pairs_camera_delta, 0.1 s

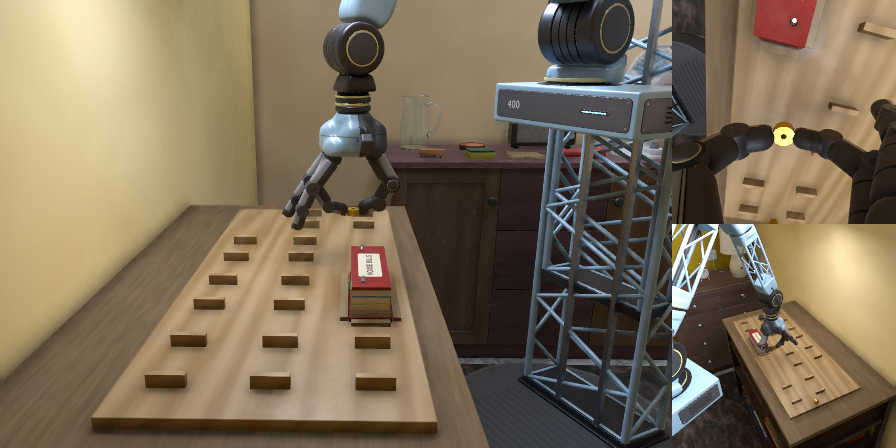R 30 -20 1006, 1 96 29, -99 5 -14, 18, tips 0 -22 157, 30 100 174, 0 19 159, -30 111 168. Base. Camera 367, 0 -96 -28

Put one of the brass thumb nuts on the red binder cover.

position x=+3 y=+13 z=-42 rotation rx=-0.5 ry=-17.7 rz=-5.3 grip=-15 thumb thumb_x=+0 thumb_y=+2 thumb_z=-1 index index_x=+0 index_y=+0 index_z=+0 middle middle_x=+0 middle_y=-4 middle_z=-2 ring ring_x=+0 ring_y=+0 ring_z=+0 | base forward=+0 left=+0 turn_left=+0.0
